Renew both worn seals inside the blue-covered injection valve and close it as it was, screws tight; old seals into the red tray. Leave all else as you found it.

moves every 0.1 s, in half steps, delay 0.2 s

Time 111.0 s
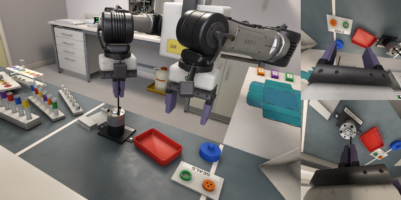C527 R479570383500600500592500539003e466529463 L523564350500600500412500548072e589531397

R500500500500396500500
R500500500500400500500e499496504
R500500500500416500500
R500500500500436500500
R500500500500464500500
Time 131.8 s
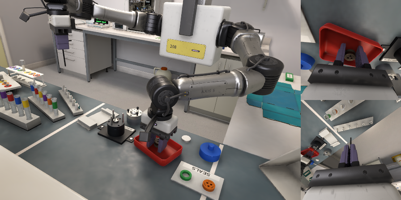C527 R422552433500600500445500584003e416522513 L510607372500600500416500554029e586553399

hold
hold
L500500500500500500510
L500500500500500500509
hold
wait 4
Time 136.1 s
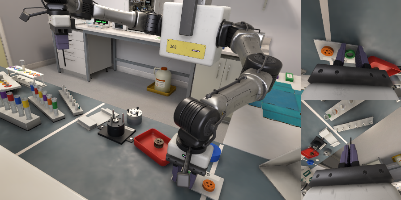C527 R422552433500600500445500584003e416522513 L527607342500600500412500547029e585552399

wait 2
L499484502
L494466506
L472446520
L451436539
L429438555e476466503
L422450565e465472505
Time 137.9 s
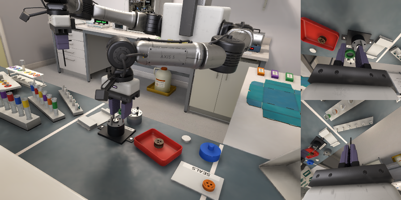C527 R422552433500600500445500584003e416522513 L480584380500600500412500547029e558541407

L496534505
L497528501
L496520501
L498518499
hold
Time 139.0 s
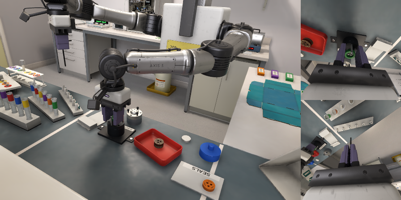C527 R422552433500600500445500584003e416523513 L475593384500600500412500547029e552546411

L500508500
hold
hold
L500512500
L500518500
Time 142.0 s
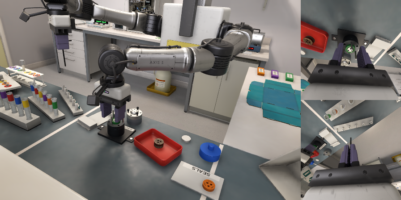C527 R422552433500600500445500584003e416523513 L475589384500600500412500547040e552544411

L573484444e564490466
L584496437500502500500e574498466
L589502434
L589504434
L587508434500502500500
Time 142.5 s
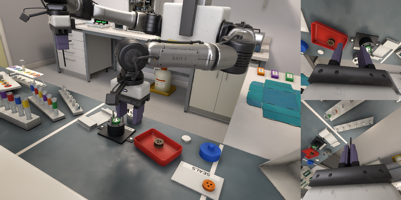C527 R422552433500600500445500584003e416523513 L491584372500600500412500548043e564540404

L587512434
L587514434
L586516436e551500487
L586520436500502500500
L584524435500504500500
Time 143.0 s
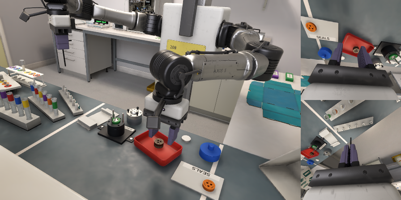C527 R422552433500600500445500584003e416523513 L514586354500600500413500549043e582542398

L584532437
L578536443
L561540455
L540542469
L520536483
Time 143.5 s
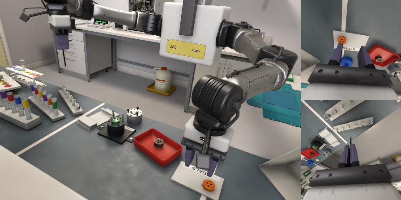C527 R422552433500600500445500584003e416522513 L536594338500600500413500550043e592545397

L509524492
hold
L500504500
hold
hold
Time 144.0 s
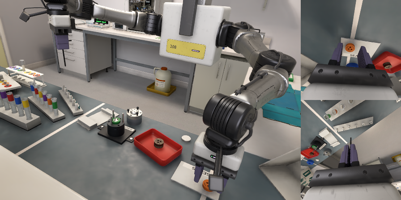C527 R422552433500600500445500584003e416522513 L540600335500600500413500550043e593549397

L500506500500496500500
L501512498500494500500
L501526498
L501534498
L501528498500498500500
L500514500
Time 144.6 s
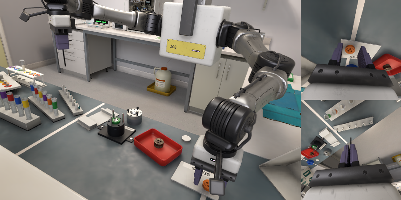C527 R422552433500600500445500584003e416522513 L540603335500600500412500548043e592550397

L500502500500498500500
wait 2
L500500500500500500460
L500500500500500500460
L499500497500500500460
hold
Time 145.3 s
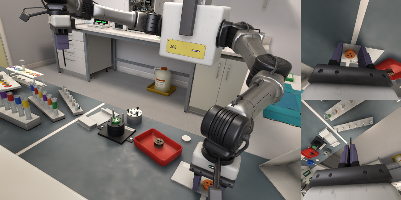C527 R422552433500600500445500584003e416522513 L540607335500600500412500547043e591552398

L500500500
hold
L500500500500500500467
L500500500
hold
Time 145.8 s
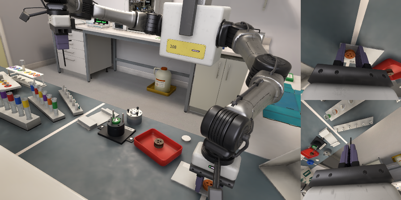C527 R422552433500600500445500584003e416522513 L540607335500600500412500547029e591552398

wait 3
L497484501
L492468506e505480497
L472450520e507468498
L450442538
L429442555
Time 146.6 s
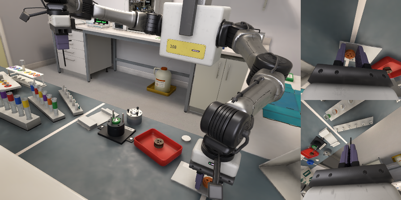C527 R422552433500600500445500584003e416522513 L539604335500600500412500547029e591550397

L419454562
L413464566500502500500
L410468567
L411472566500502500500e450486511
L411476566e445484514
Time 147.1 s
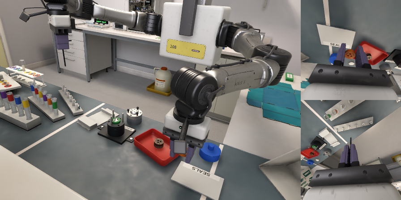C527 R422552433500600500445500584003e416522513 L521591349500600500412500547029e587544398

L410482567e440488516
L410486569e437492519
L410486569e431492526
L410490567e431494530
L413496566
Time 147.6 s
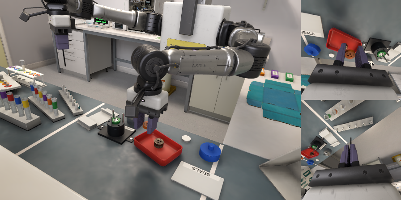C527 R422552433500600500445500584003e416522513 L498585366500600500412501548029e572541401

L419508560
L443514546
L466524527
L486526510
L492522504
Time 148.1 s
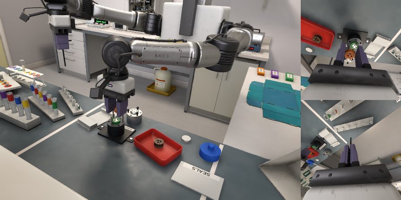C527 R422552433500600500445500584003e416522513 L477585383501600500412501548029e554541410

L497520501
L500518500
L500510500
hold
L500500500
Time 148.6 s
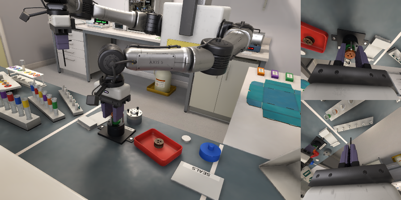C527 R422552433500600500445500584003e416522513 L475591384500600500412501548029e552544411

hold
hold
L501500498
L501502496
L501502498
L499504502
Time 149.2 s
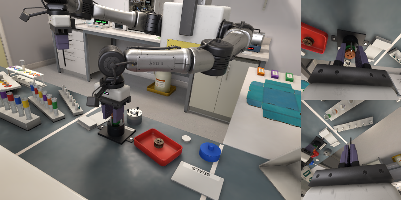C527 R422552433500600500445500584003e416522513 L475592384500600500412501548029e552545411

L499506502
L500510500
L500510500
hold
L500504500
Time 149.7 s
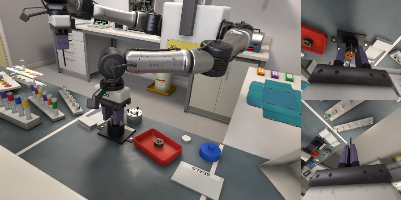C527 R422552433500600500445500584003e416522513 L475593384500600500412501548029e552546411

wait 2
L500510500
L500516500
L500520500
L500520500
hold
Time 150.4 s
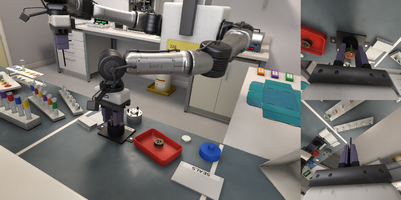C527 R422552433500600500445500584003e416522513 L475594384501600500412500548029e551546411

hold
L500512500499500502500
L500502500
L500500500
L500498500
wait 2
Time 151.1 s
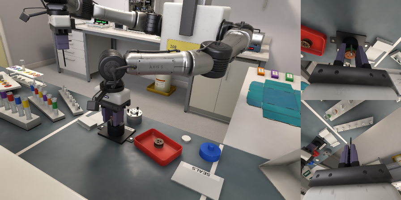C527 R422552433500600500445500584003e416522513 L475594384500600500412500548029e552547411

L500498500500500500511
hold
hold
hold
hold
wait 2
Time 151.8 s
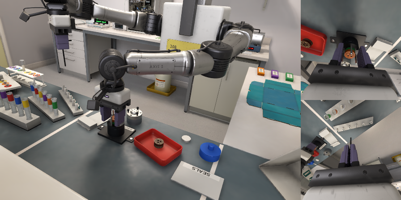C527 R422552433500600500445500584003e416522513 L475594384500600500412500548040e552546411

hold
L500486500
L502472501e499480496
L506458500e507472492
L518454497e518470485
L547462497
L579480497
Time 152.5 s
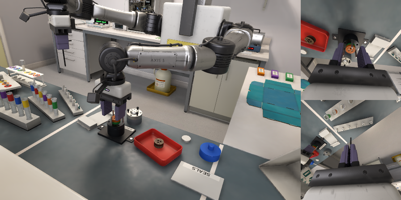C527 R422552433500600500445500584003e416522513 L476588384500600500412500548040e553543410

L602496496
L609506496
L609514496
L606520497
L607524495501498498500e606512484
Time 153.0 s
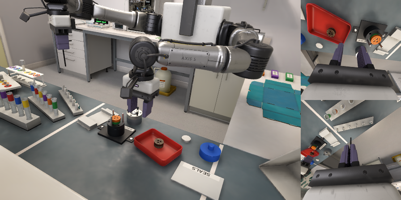C527 R422552433500600500445500584003e416522513 L498584383500600499412500548040e575542400

L607530495e606508491
L601538495
L592546496
L568548499
L542548501
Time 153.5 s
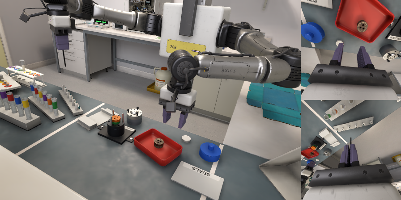C527 R422552433500600500445500584003e416523513 L525592382500600499412500547040e603545396

L519538500
L509524499
L503512499
hold
hold
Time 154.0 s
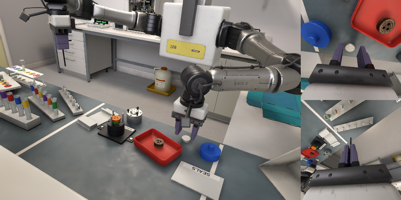C527 R422552433500600500445500584003e416522513 L533602382500600500412500547040e613550397

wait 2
L498508499
L498516499
L500528500
L500534500
L500526500
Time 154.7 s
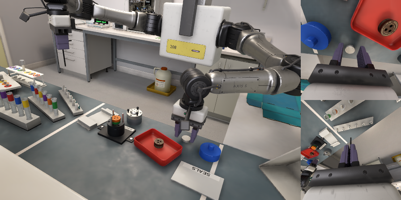C527 R422552433500600500445500584003e416522513 L533604381500600500412501547040e613551398

L500512500
hold
hold
L500500500500500500460
hold
hold
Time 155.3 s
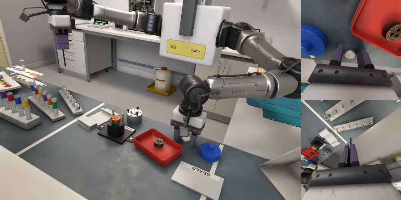C527 R422552433500600500445500584003e416522513 L533608381500600500412501547040e612554398

hold
hold
hold
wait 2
L500486500
L496468499
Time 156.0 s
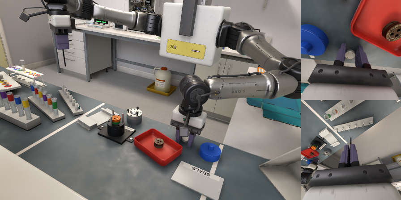C527 R422552433500600500445500584003e416522513 L533609381500600500412501547028e612554398

L477444499e483468494
L451432501
L425432503
L410444506
L401454507
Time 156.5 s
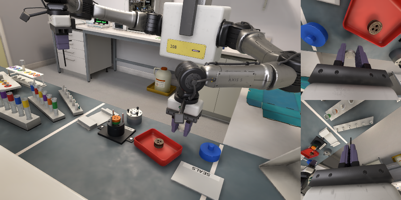C527 R422552433500600500445500584003e416522513 L527597381500600500412500547028e608549397

L397462506
L394470503
L394476503e391480523
L393482505e391478531
L393490505
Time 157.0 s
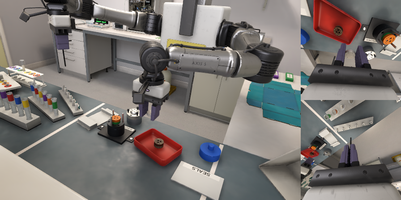C527 R422552433500600500445500584003e416522513 L500586383501600500412501547028e582544398

L404500504
L421512503
L453524501
L483532501
L501530498
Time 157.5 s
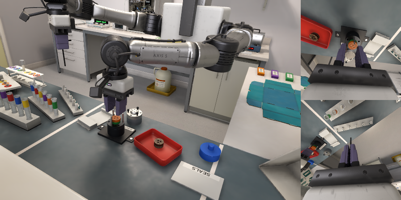C527 R422552433500600500445500584003e416522513 L475585384501600500412500547028e554541409

L503520499
L501510498
hold
hold
hold
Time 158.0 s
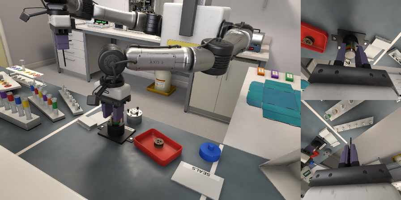C527 R422552433500600500445500584003e416522513 L475591384500600500412500547028e552544411

L500506500
L500512500
L500510500
L500506500
hold
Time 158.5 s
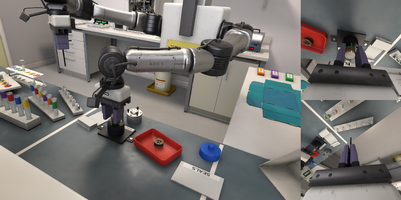C527 R422552433500600500445500584003e416522513 L475592384500600500412500547028e552545411

hold
L500502500500500500511
hold
hold
hold
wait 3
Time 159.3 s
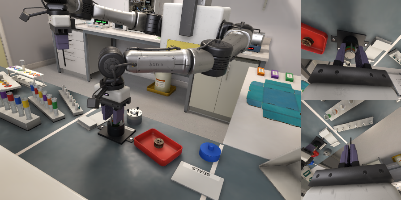C527 R422552433500600500445500584003e416522513 L475593384500600500412500547034e552545411

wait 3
L500486500
L501472503500500500533
L507456511
L516450522
L532460549e554480471
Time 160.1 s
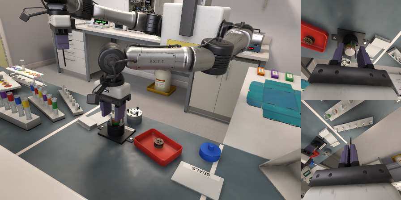C527 R422552433500600500445500584003e416522513 L475589384500600500412500547039e552544411

L548482573e566488465
L555506583
L552522580502500501500
L539534561
L523540539
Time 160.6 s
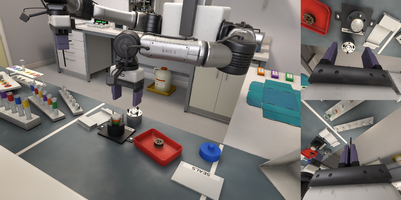C527 R422552433500600500445500584003e416522513 L484583398500600499412501547068e565541404

L510534520
L506524508
L501512503
hold
hold
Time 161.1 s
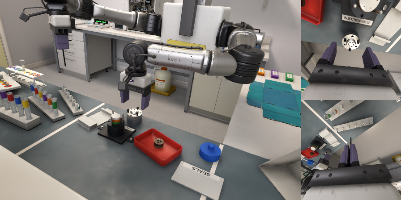C527 R422552433500600500445500584003e416522513 L490591407500600500412500547072e571546402

hold
L500514500
L500528500
L502544501
L500550500
L500554500
